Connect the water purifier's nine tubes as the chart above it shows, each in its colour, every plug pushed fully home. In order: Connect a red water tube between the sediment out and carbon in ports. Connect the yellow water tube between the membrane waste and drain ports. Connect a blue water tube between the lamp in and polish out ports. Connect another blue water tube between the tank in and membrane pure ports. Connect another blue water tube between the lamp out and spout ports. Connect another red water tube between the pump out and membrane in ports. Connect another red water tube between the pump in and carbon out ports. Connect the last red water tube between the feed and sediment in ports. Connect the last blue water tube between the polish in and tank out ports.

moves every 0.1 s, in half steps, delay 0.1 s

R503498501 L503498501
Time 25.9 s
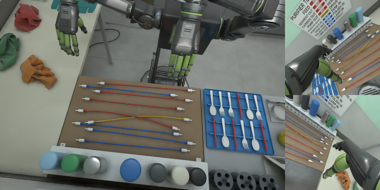C566 R441624361500600500484500401096t515488623i521606624m504606625r487607622l472604602e436626441 L530609331500600500516500599096t515512623i521394624m504394625r487393622l472396602e606588364

Lm500502500
Li498500500m500519499r500511501l500502501
Li496500500m500544485r500542494l502524507
Li495500500m502555462r502563467l506554496
Lm502541456r503550448l507561468
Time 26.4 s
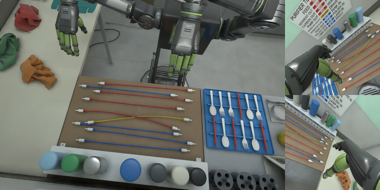C566 R441624361501600500483500401096t515488623i521606624m504606625r487607622l472604602e436626441 L530609331500600500516500599086t515512623i518395624m504428617r487423620l473411608e606588364

Li498500500m502517469r502523457l505538455
Ll501511465
Lm500501494l500500486
Lm500500496r500500498l501500497
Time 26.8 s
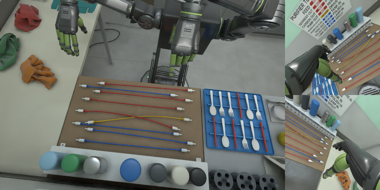C566 R441624361501600500483500401096t515488623i521606624m504606625r487607622l472604602e436626441 L530609331500600500516500599072t515512623i515395624m506456578r490461570l478462564e606588364

Rm500498500 Lr500500498l501500498
Ri498500500m500481499r500489501l500498501 Lr500500498
Ri496500500m500456485r500458494l502476507 Lr500500498
Ri495500500m502445462r502437467l506446496 Ll500500499
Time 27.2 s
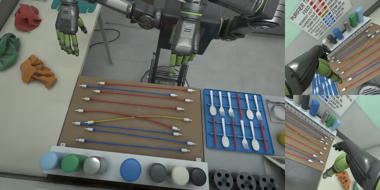C566 R441624361501600500483500401096t515488623i521606624m504601625r487604622l472604603e436626441 L530609331500600500516500599072t515512623i515394624m506456575r490461569l479462562e606588364

Rm502459456r503450448l507439468
Ri498500500m502483469l505462455 Lr500499499l500499499
Rl501489465
Rm500499494l500500486 Lr500499499
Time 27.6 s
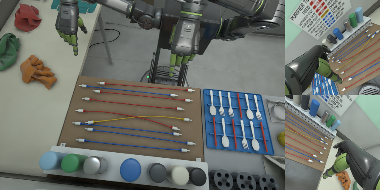C566 R441624361501600500483500401072t515488623i516605624m506544579r490540572l479537570e436626441 L530609331500600500516500599072t515512623i515394624m506456575r490460567l479461560e606588364

Rm500500496r500500495l501500495
R503494501l501501497 L503494501
R503484501r500501497l500501497e500488500 L503486501e498486501
R503470501l500501499e498474501 L503472501e497472499
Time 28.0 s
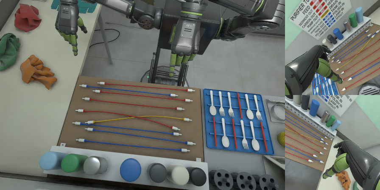C566 R441623361501600500484500401072t515488623i515605624m506544575r490540567l479539561e436626441 L530608331500600500516500599072t515512623i515394624m506456575r490460566l479461560e606588364

R503458501e500462500 L504458500e498460501
R502450499e502456499 L504450500e495458503
R502446499e502452499 L503448501e493458503
R503452501e500458500 L501454502e493458503
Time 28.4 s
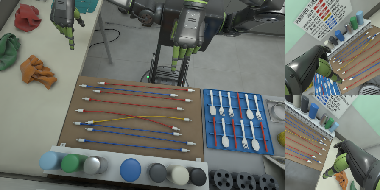C566 R441614361500600500483500401072t515488623i515605624m506544575r490540566l479539560e436617441 L530599331500600500516500599072t515512623i515394624m506456575r490460566l479461560e605580365

R504458503e498462501 L503458501e496458502
R503458501e498462501 L503458501e498458501
R503454501e500458500 L503454501e496458502
R504454500e500460500 L503456501e496458500
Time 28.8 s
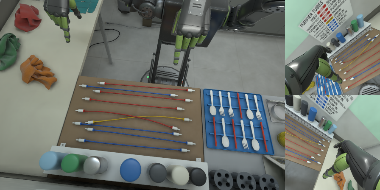C566 R441604361501600500483500401072t515488623i515605624m506544575r490540566l479539560e436608441 L530589331500600500516500599072t515512623i515394624m506456575r490460566l479461560e605571365

R504454500e500460500 L504456503e497458499
R503456501e498460501 L505456502e498458501
R504458503e498464501 L504458500e498460501
R504458503e498464501 L503460501e496460502
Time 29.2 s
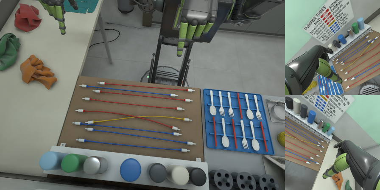C566 R441595361501600500483500401072t515488623i515605624m506544575r490540566l479539560e436598440 L530580331500600500516500599072t515512623i515394624m506456575r490460566l479461560e605562365

R503460501e498466501 L502462504e497460499
R503468501e496472500 L502470504e501460497
R504482503 L504482503e501476497
hold
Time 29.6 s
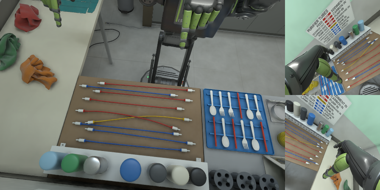C566 R441588361501600500484500401072t515488623i515605624m506544575r490540566l479539560e436590440 L530573331500600500516500599072t515512623i515394624m506456575r490460566l479461560e606553364

L504498503
hold
hold
hold
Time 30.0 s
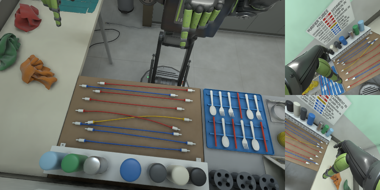C566 R441588361501600500484500401072t515488623i515605624m506544575r490540566l479539560e436590441 L530573331500600500516500599072t515512623i515394624m506456575r490460566l479461560e606552364

B501497502
B502489506
B504477512
B507466518
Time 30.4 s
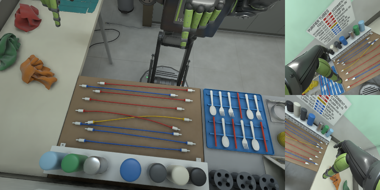C566 R440587360500600500485500401072t515488623i515605624m506544575r490540566l479539560e434590439 L529572330499600500515500599072t515512623i515394624m506456575r490460566l479461560e604552365

B509459523
B509455524
B509454524
B508458523
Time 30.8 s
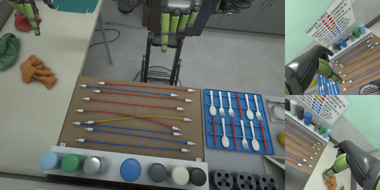C566 R424588350501600500491500400072t515488623i515605624m506544575r490540566l479539560e416590430 L515573327500600500508500600072t515512623i515394624m506456575r490460566l479461560e591552366

B507466520
B505475514
B503486507
hold
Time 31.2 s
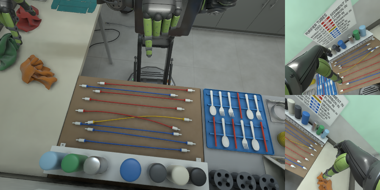C566 R415588342501600500497500400072t515488623i515606624m506544575r490540566l479539560e401589421 L507573324500600500503500600072t515512623i515394624m506456575r490460566l479461560e580552367

hold
hold
hold
hold
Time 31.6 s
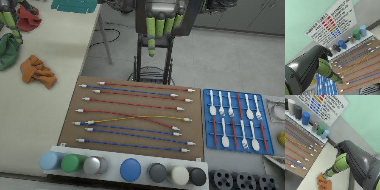C566 R417587342500600500497500400072t515488623i515606624m506544575r490540566l479539560e400589420 L509572324499600500503500600072t515512623i515394624m506456575r490460566l479461560e579552367

hold
hold
hold
hold
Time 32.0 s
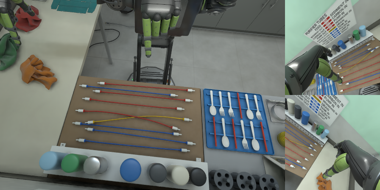C566 R415588342501600500497500400072t515488623i515606624m506544575r490540566l479539560e400590420 L507573324500600500503500600072t515512623i515394624m506456575r490460566l479461560e578552367

R504490503t500511501i500489501 L504492505t500489501i500511501
R501488502 L502488504
Rt500514501i500487501 L499490503t500486501i500513501
R501496502t500512500i500487500 Lt500488500i500513500
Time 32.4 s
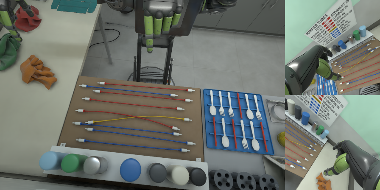C566 R415586342500600500497500400057t515498624i515595625m506544575r490540566l479539560e400589420 L507571324500600500503500600057t515502624i515405625m506456575r490460566l479461560e578552368

Rt500513500i500487500 Lt500487500i500513500
Rt500512500i500488500 Lt500488500i500512500
Rt500511500i500488500 Lt500489500i500512500
Rt500510500i500488500 Lt500490500i500512500
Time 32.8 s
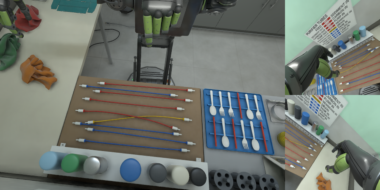C566 R415586342501600500497500400034t515513624i515579625m506544575r490540566l479539560e400588420 L507571324500600500503500600034t515487624i515421625m506456575r490460566l479461560e578552368

R504496505t500509500i500488500 L504498505t500491500i500512500
R505494506t500509500i500495500 L507496506t500491500i500505500
Rt500509500i499495500 Lt500491500i500505500
Rt500504499i500494499m500500499r500500499l500500499 Lt500497499i500506499r500500499l500500499
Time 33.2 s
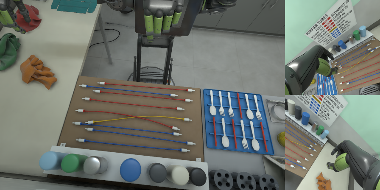C566 R416586342501600500497500400016t515524625i516567625m506544574r490540566l479539560e400588420 L508571324500600500503500600016t515476625i516433625m506456574r490460566l479461560e578552368

Rt501516495i502480494m500500497r500500497l500500498 Lt501485495i502520494m500500497r500500497l500500498
Rt501506499i501494499m500500499r500500499l500500499 Lt500494499i500506499m500500499r500500499l500500499
Rt500497501i500504501m500500501r500500501l500500501 Lt500500501i499495501m500500501r500500501l500500501
R501498502t500502500i500500501m500500501r499500500l500500499 Lt500498500i500500501m500500501r500499500l501500500
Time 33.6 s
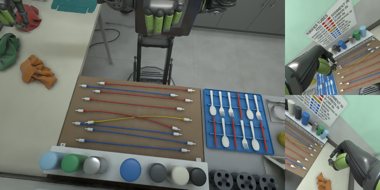C566 R416586342501600500497500400000t516535622i517555623m506544573r490540565l479539559e400588420 L508571324500600500503500600000t516465622i516445623m506456573r490460565l478461559e578552368

R499502503500502500500t499496501i499507501m500500501r500500501l500500501 Lt500504501i499494501m500500501r500500501l501500501
R495508503502504499500i499505501 Li499495501
R487514501503506501500r500500501
R483520501503508501500t500498501e496512506
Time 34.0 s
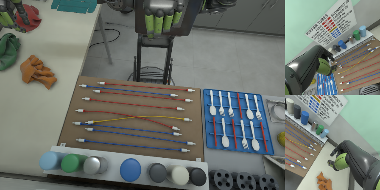C566 R414587342501600501495501400008t515531624i516563625m506544574r490540566l479539560e400589420 L508571324500600500503500600008t515469624i515437625m506456574r490460566l479461560e578552368

R480526500503510501500e496514511
R476530500503512501500e495516509
R474536501505512502500e494522505
R473542499505514502500e494524505
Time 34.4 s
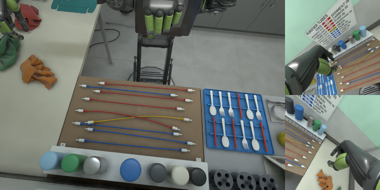C566 R409594342501600503487503401010t515529625i516564625m506544574r490540566l478539560e399592422 L508571324500600500503500600009t515470624i515436625m506456575r490460566l479461560e578552368

R472548498505514502500e494526505
R474554497505514502500e493532503
R477558498508514503500e493534499
R478562495508512503500e494532496
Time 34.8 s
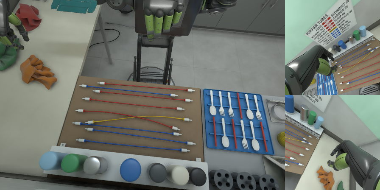C566 R402606341500600508476508403010t515529625i516564625m506544574r490540566l478539560e398598423 L508571324500600500503500600009t515470624i515436625m506456575r490460566l479461560e578552368

R481566493509510505500e495532498
R487568491509510505500e495534494
R494572487509508505500e495536489
R499570485508506507500e494536483
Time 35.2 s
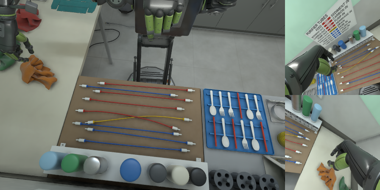C566 R397621339499599515468513406010t515529625i516564625m506544574r490540566l478539560e396605422 L508571324500600500503500600009t515470624i515436625m506456575r490460566l479461560e578552368

R505570482509504509500e498536481
R512570479507502510500e499532478
R519568475507500510500e500530476 Le496502500
R526564475505496511500
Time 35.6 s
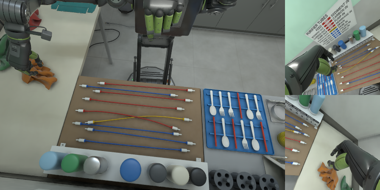C566 R398637335493598521464517408009t515529625i516564625m506544574r490540566l478539560e396612417 L508571324500600500503500600009t515470624i515436625m506456575r490460566l479461560e578551368

R532562469504494514500
R537560471505492515500e503524463
R538552473503492516500e504514465
R540542472501490517500e505510464
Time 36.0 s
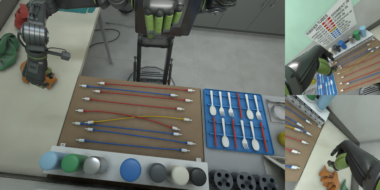C566 R403649330484596524466517408009t515529625i515564625m506544574r490540566l478539560e396618410 L508571324500600500503500600009t515470624i515436625m506456575r490460566l479461560e578551368

R542538472501488515500e505508464
R543532473499486516500e507502463
R544526475498486519500e506500466
R542522476498486519500e509498463
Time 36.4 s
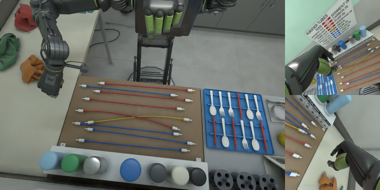C566 R412659322468592522473513405009t515529625i515564625m506544574r490540566l478539560e398620403 L508571324500600500503500600009t515470624i515436625m506456575r490460566l479461560e578552368

R538518478497484517500e509496467
R537514480495484518500e507492472
R534510484495486518500e509492472
R533504485496486515500e509486472
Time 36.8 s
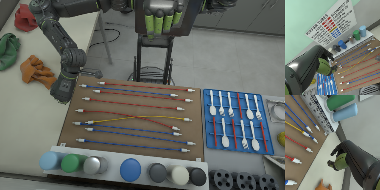C566 R419663317454587515482508402009t515529625i515564625m506544574r490540566l478539560e400619395 L508571324500600500503500600009t515470624i515436625m506456575r490460566l479461560e578552368

R527504487496488515500e507486477
R524502491495488513500e508486479
R523500492495488513500e507486481
R519498493497490512500e506490484
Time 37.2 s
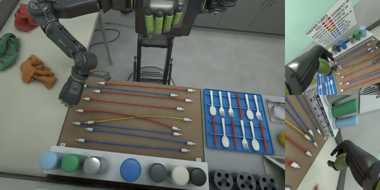C566 R424664313443582508491503400009t515529625i515564625m506544574r490540566l478539560e402616390 L508571324500600500503500600009t515470624i515436625m506456575r490460566l479461560e578552368

R515498495498492510500e503494488
R514498496497494508500e503494488
R510498498496494506500e503494492
R508498498498496505500e502492495 Le499500498
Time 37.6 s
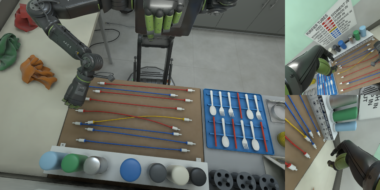C566 R427664312437578503497501400009t515529625i515564625m506544574r490540566l478539560e403614386 L508571324500600500503500600009t515470624i515436625m506456575r490460566l479461560e578552368

R507498501499498503500e501496497
Re500498500
R501496502
hold
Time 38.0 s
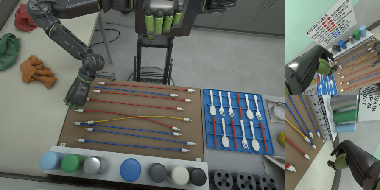C566 R427664311436577501498500400009t515529625i515564625m506544574r490540566l478539560e403613386 L508571324500600500503500600009t515470624i515436625m506456575r490460566l479461560e578552368

hold
hold
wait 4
R501506502 L516510488499500498500
R501516502 L531524472500502496500
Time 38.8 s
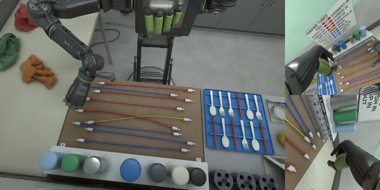C566 R427665311436577501498500400009t515529625i515564625m506544574r490540566l478539560e403613386 L508571324500600500503500600009t515470624i515436625m506456575r490460566l479461560e578552368

R503524501 L546544461499504489500
R504526500 L553562457497506484500
R503526501 L553582462495508480500e539522475
R501524502 L548596466496508478500e533524476
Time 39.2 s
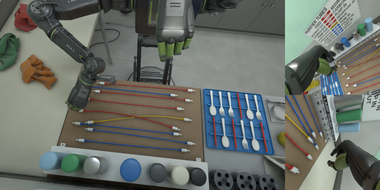C566 R427670311436577502498500400009t515529625i515564625m506544574r490540566l478539560e404615385 L518583315510600498506501600009t515470624i515436625m506456575r490460566l479461560e585556363

R502522504 L542602472496508478500e527528472
R502520504500498500500 L537606476497508479500e521532470
R501516502 L535608477496508482500e516534473
R501516502 L534610478496506482500e510536473
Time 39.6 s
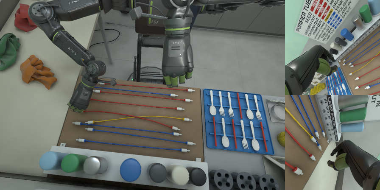C566 R427675311436577501499500400009t515529625i515564625m506544574r490540566l478539560e404616384 L526603309524597495512502599009t515470624i515436625m506456575r490460566l479461560e592561357

R504516503 L531610481496506482500e502538472
R504516503 L529610482496506482500e497538470
R501516502 L527612483499506483500e493542470
R501514502 L525612484499508483500e488544470
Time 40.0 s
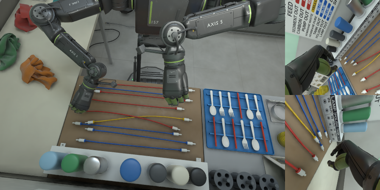C566 R427680311436577501499500400009t515529625i515564625m506544574r490540566l478539560e404618384 L534630303539592491518502598009t515470624i515436625m506456575r490460566l479461560e593569351

R504514503 L525612484496508482500e482548471
R503514501 L526612485496508482500e484564466
R501516502 L524612486496506482500e490588460
R501516502 L524612484496508482500e496604462
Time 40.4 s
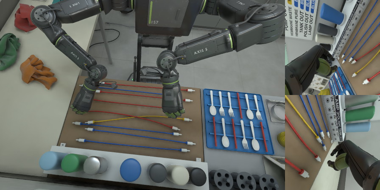C566 R427684311436577501499500400009t515529625i515564625m506544574r490540566l478539560e405619383 L539655298551585487523501597009t515470624i515436625m506456575r490460566l479461560e591581344

R504518503 L524614484496508482500e496612469
R504518503 L524612486495506485500e498616477
R502516504 L521598488498504490500e503598488
R502518504 L519580489497504495500e508584494
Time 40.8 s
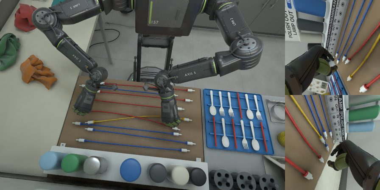C566 R427688311436577501499500400009t515529625i515564625m506544574r490540566l478539560e406621382 L545680294560578483528500596009t515470624i515436625m506456575r490460566l479461560e590604338

R501516502 L517556490e509560500
R503512501 L514536493
R503506501 L509516496
hold
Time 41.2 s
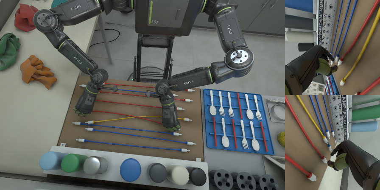C566 R427691311436577501499500400009t515529625i515564625m506544574r490540566l478539560e406622381 L548691292562576481529500596009t515470624i515436625m506456575r490460566l479461560e592617337

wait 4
L501498502
hold
L501498502
hold
hold
R498506505498502501500 L499506503500498500500
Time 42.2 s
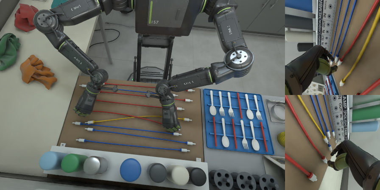C566 R427692311436577501499500400009t515529625i515564625m506544574r490540566l478539560e406622381 L548692292561577481529500596009t515470624i515436625m506456575r490460566l479461560e592618337

R495514509498504501500 L498512505
R496516511500504500500 L498514505
R497512508500504500500 L499512503502500499500
R498514505 L501514502
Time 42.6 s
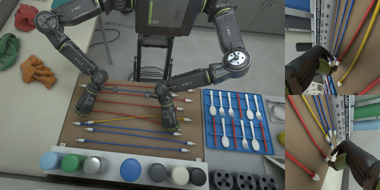C566 R426694312436577502497499400009t515529625i515564625m506544574r490540566l478539560e406623381 L547694292562577482528500596009t515470624i515436625m506456575r490460566l479461560e591620337

R501518502 L502518504e496524502
R504518503 L502518504e499530503
R504514503 L503514501e506526504
R501506502 L503506501
